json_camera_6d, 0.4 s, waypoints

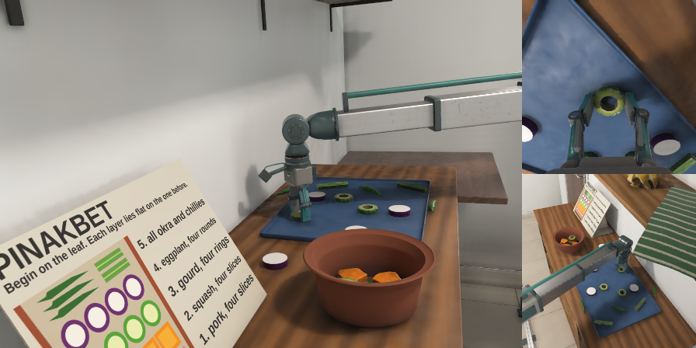R 104 105 1216, 7 96 26, -39 -21 90, 50. Base. Camera 447, -8 -96 -26
{"arm": {"position": [0.104, 0.105, 1.216], "rotation": [-0.917, 0.168, -0.362, -0.392, -0.211, 0.895], "gripper": 0.050}, "base": [0.000, 0.000, 0.000]}

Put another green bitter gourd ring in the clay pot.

{"arm": {"position": [0.108, 0.055, 1.173], "rotation": [-0.917, 0.167, -0.362, -0.392, -0.211, 0.895], "gripper": 0.048}, "base": [0.000, 0.000, 0.000]}
